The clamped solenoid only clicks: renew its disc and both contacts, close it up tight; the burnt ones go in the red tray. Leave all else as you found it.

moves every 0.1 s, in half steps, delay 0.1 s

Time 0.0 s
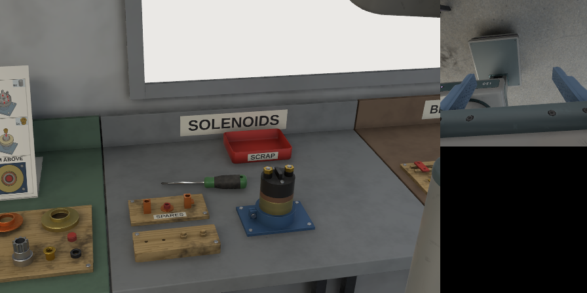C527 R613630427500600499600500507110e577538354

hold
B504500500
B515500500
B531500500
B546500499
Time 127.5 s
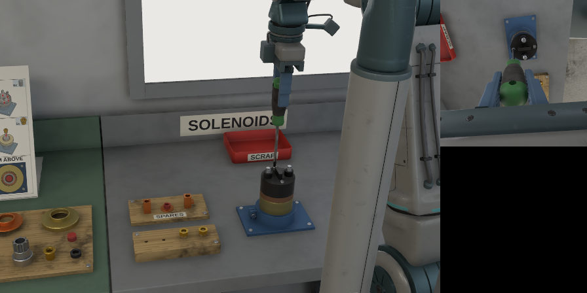C527 R531615519499600500536500407032e559543437

R500504502500378498500
R500504502500378500500
R500504502500378500500
R500504502502378500500
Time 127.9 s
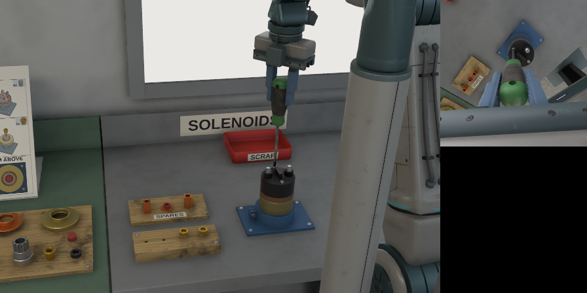C527 R531615519500600499596500473032e561543438

R500504502502378500500
R498504502502378500500
R498504502502378500500
R498504502502378500500
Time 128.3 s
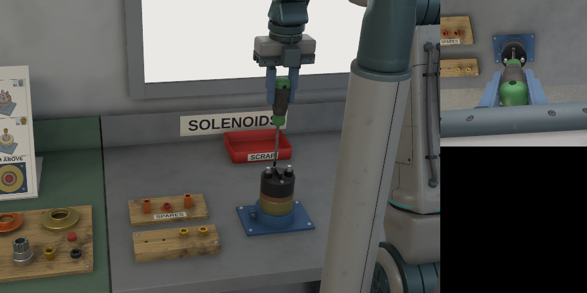C527 R531615519500600499585500553032e562543438

R498504500500378500500
R498504500500378500500
R498504500500378500500
R500504500500378502500
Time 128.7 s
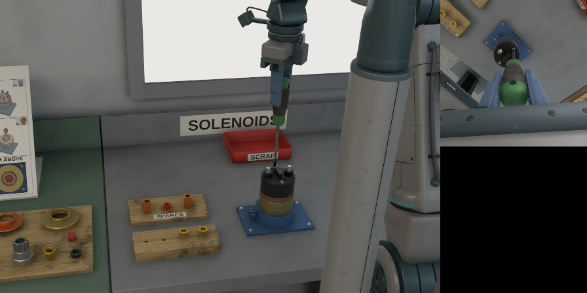C527 R531615519501600499518500598032e564543439

R500504500500378502500
R500504500500388502500
R498504498500404500500
R498504500500440500500
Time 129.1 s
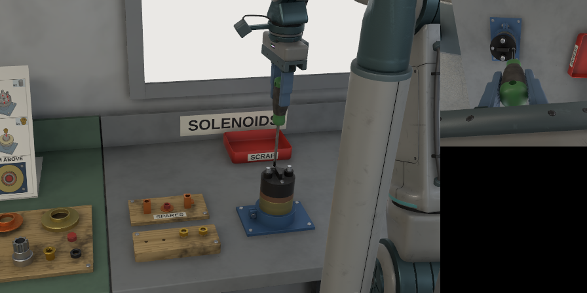C527 R531615519500600500446500584032e565543439

R498504500500474500500
hold
hold
R500492500
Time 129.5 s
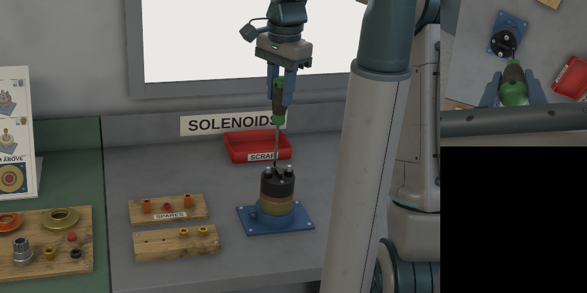C527 R531615519501600500437501578032e565543439

R500478500500502502500
R500466498500514502500
R500466498500532500500
R501476496500562500500
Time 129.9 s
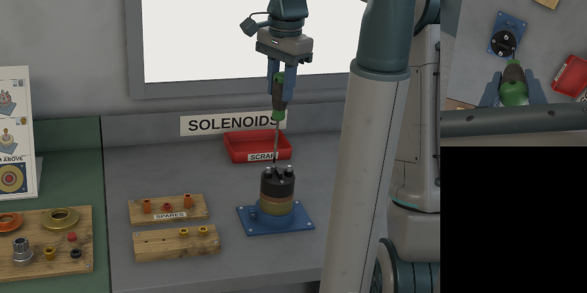C527 R531611518500600500442500581032e565543438

R503486493500588500500
R504490487500602500500
R504492485500604500500
R502494486498604500500
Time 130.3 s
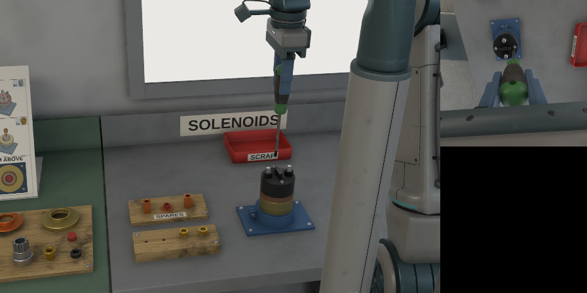C527 R531608517500600500498500600032e564542435

R504498485498604500500
R504498485500606500500
R504498483500606500500
R504498483500606500500
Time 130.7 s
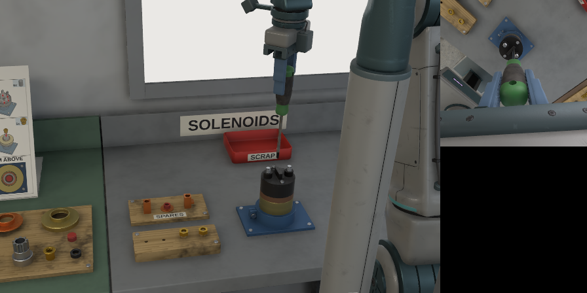C527 R532608514500600500565500576032e564541432

R504500485498604500500
R504502485500604500500
R504500485500604500500
R504500485500606500500
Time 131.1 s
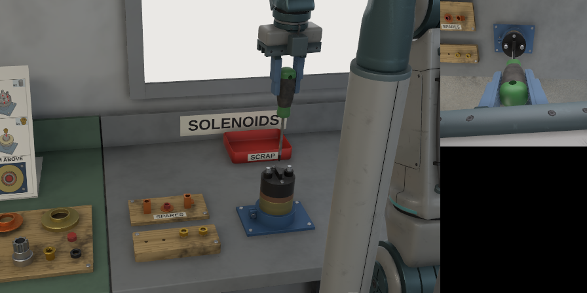C527 R532608511500600500599500514032e564540429

R504502485500606500500
R504502485500606500500
R504502485500604500500
R506502485500604500500
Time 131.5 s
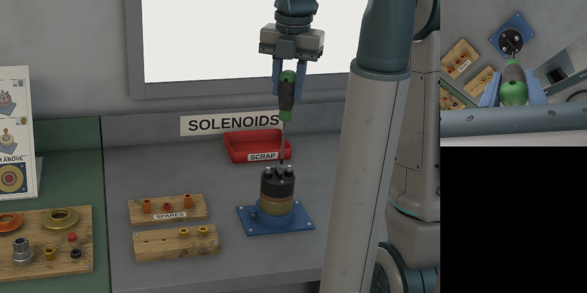C527 R533608508500600500583499445032e564540426

R504502485500602500500
R502502488500584500500
R503502492500562500500
R501502496500538500500
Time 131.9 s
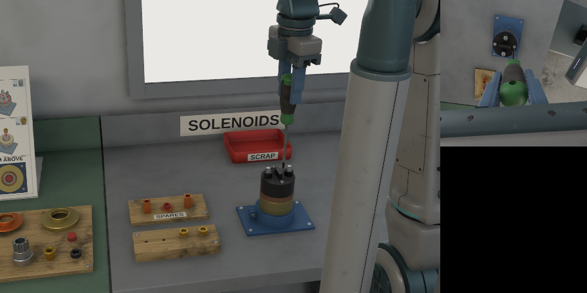C527 R534609505500600499534499406032e564539424

R502500498500522500500
R500500498
hold
R500500500500500500500
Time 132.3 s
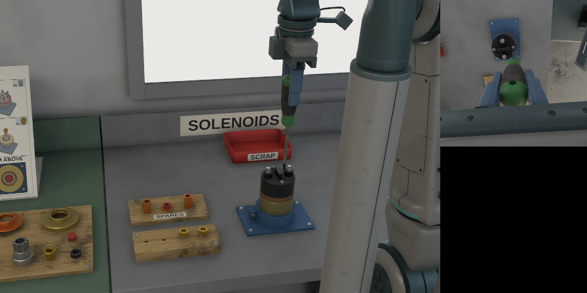C527 R534609505500600499521499402032e565539423

R500498500
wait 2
R500512500
R500524500
R498534500
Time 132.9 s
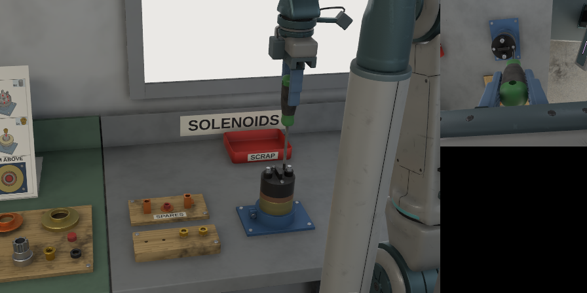C527 R534610505501600499521499402032e564539424

R498532502
R498528500
R500520500
hold
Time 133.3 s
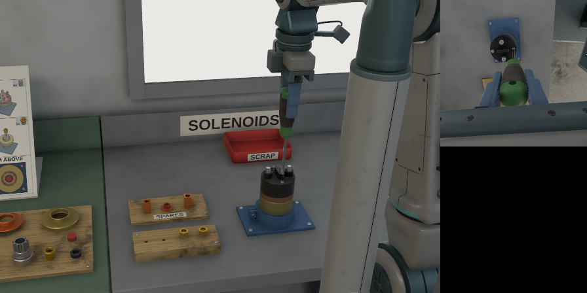C527 R534616505501600499521499402032e564539425

hold
hold
R500506500500476500500
R500506500500448500500
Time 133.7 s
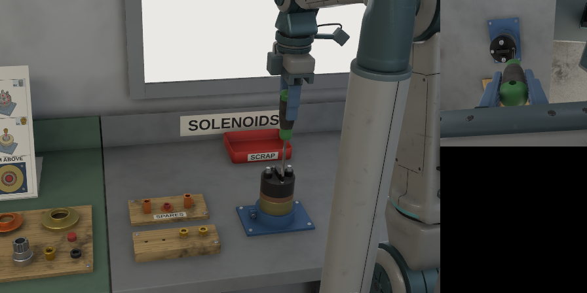C527 R534616505500600500521499402032e564539425

R500506500500416500500
R500506502500396500500
R502506500500384500500
R500504500500382500500
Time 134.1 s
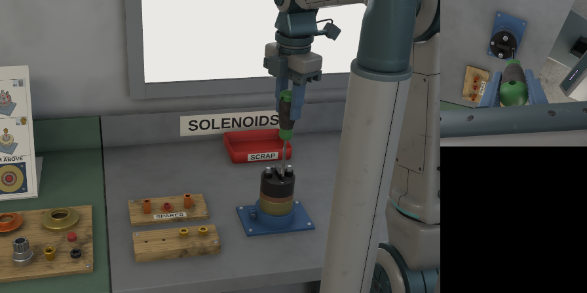C527 R534616505501600500579499439032e564539425

R500504500500382500500
R500506502500382500500
R500504502500382500500
R500504500500382500500
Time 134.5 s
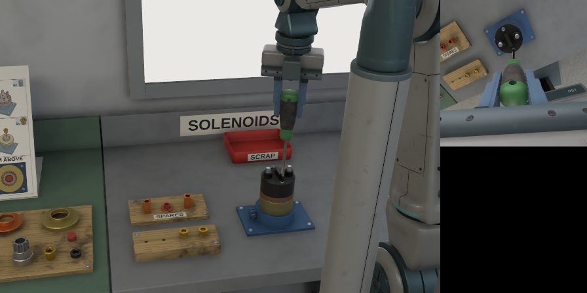C527 R534616505500600500599500514032e565539425

R500504500500382500500
R500506500500382500500
R500504500500382500500
R500504500500382500500
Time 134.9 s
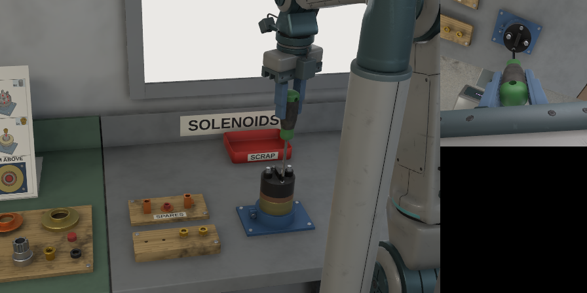C527 R534616505501600500558500581032e565539425

R500504500500380500500
R500506500500380500500
R500504500500382500500
R500504500498382500500
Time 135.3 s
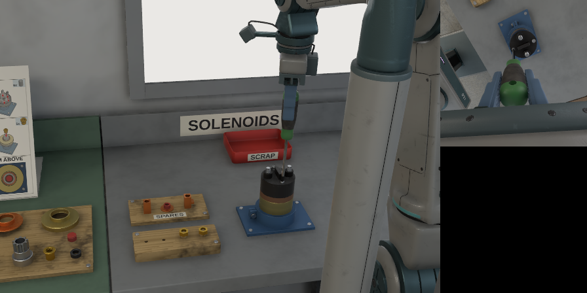C527 R534616505501600500491500600032e565539425

R500504500498382500500
R500506500500382500500
R500504500500382500500
R500504500500384500500
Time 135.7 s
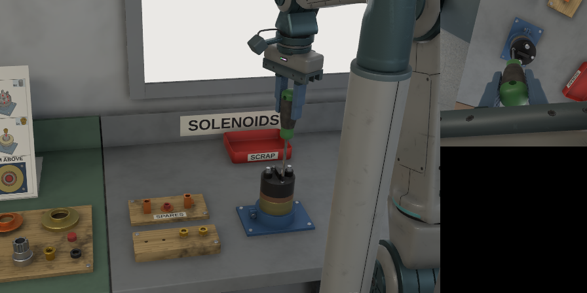C527 R534616505500600500422500563032e565539425

R500504502498402500500
R502506500500426500500
R500506500500456500500
hold
